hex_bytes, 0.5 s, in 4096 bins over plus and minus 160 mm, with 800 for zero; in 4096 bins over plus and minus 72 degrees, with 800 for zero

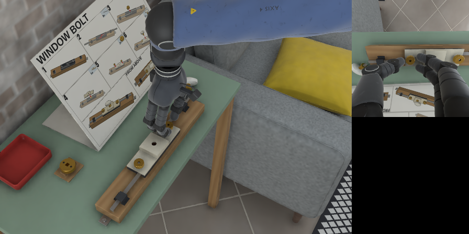R -18 913 739, -1 100 0, -58 0 -81, 28, tips 0 -26 176, 15 24 178, -15 25 178. Base. Camera 992, 0 77 64, 100 0 0

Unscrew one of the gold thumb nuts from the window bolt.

8137FB7FF7FF808DFCD1F800800800800800800800800800800800800
